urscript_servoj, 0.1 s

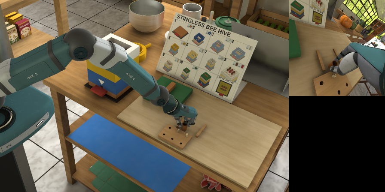R joints -48 56 83 0 12, 513 528 49, -4 14 -99, 79 61 6, 9, tips 15 28 124, 15 61 125, 6 44 67. Torso joints 708. Base. Camera 904 -393 1053, -41 63 -66, 82 57 4
servoj([-0.8297, 0.9819, 1.4443, -0.0026, 0.2101])
rq_move(232)
set_thumb([0.015, 0.028, 0.124])
set_index([0.015, 0.061, 0.125])
set_middle([0.006, 0.044, 0.067])
set_torso([0.708])
set_base([0.000, 0.000, 0.0000])

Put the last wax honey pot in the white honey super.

servoj([-0.8331, 0.9343, 1.4667, 0.0232, 0.2126])
rq_move(255)
set_thumb([0.016, 0.038, 0.122])
set_index([0.016, 0.052, 0.123])
set_middle([0.006, 0.044, 0.064])
